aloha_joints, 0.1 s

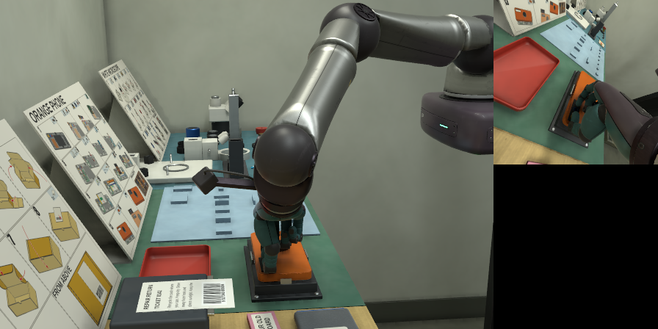R joints -30 84 49 43 111 -103 -24, 520 345 33, 0 -3 -100, -3 -100 3, 4, tips 17 34 104, 18 62 105, 6 44 70, -10 40 62, -21 40 56. Torso joints 719. Base. Camera 589 1148 406, -5 -97 -25, -100 6 -2
[-0.521, 1.469, 0.847, 0.756, 1.931, -1.798, -0.411, 0.04, 0.017, 0.034, 0.104, 0.018, 0.062, 0.105, 0.006, 0.044, 0.070, -0.010, 0.040, 0.062, -0.021, 0.040, 0.056, 0.719, 0.000, 0.000, 0.000]

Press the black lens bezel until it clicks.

[-0.515, 1.461, 0.849, 0.770, 1.933, -1.798, -0.410, 0.02, 0.018, 0.035, 0.104, 0.019, 0.060, 0.106, 0.006, 0.044, 0.067, -0.010, 0.040, 0.059, -0.021, 0.040, 0.054, 0.719, 0.000, 0.000, 0.000]
